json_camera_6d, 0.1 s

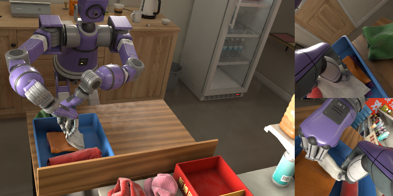R -325 135 1260, -7 88 47, 92 -13 37, 0, tips 14 34 125, 20 50 125, 5 49 126, -13 47 122. L -351 104 1353, -6 89 46, 92 -13 37, 0, tips 14 -37 126, 20 -52 126, 2 -51 127, -12 -48 122. Base. Camera 927, 16 -84 -52
{"right": {"position": [-0.325, 0.135, 1.260], "rotation": [-0.388, -0.459, 0.799, 0.919, -0.128, 0.373], "gripper": 0.000, "thumb": [0.014, 0.034, 0.125], "index": [0.020, 0.050, 0.125], "middle": [0.005, 0.049, 0.126], "ring": [-0.013, 0.047, 0.122]}, "left": {"position": [-0.351, 0.104, 1.353], "rotation": [-0.389, -0.442, 0.808, 0.919, -0.128, 0.373], "gripper": 0.000, "thumb": [0.014, -0.037, 0.126], "index": [0.020, -0.052, 0.126], "middle": [0.002, -0.051, 0.127], "ring": [-0.012, -0.048, 0.122]}, "base": [0.000, 0.000, 0.000]}

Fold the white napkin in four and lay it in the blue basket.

{"right": {"position": [-0.336, 0.145, 1.261], "rotation": [-0.387, -0.457, 0.801, 0.921, -0.146, 0.362], "gripper": 0.000, "thumb": [0.017, 0.056, 0.117], "index": [0.020, 0.038, 0.121], "middle": [0.005, 0.042, 0.122], "ring": [-0.013, 0.047, 0.122]}, "left": {"position": [-0.361, 0.110, 1.353], "rotation": [-0.387, -0.440, 0.810, 0.921, -0.145, 0.361], "gripper": 0.000, "thumb": [0.016, -0.060, 0.117], "index": [0.020, -0.041, 0.121], "middle": [0.004, -0.042, 0.122], "ring": [-0.012, -0.048, 0.122]}, "base": [0.000, 0.000, 0.000]}
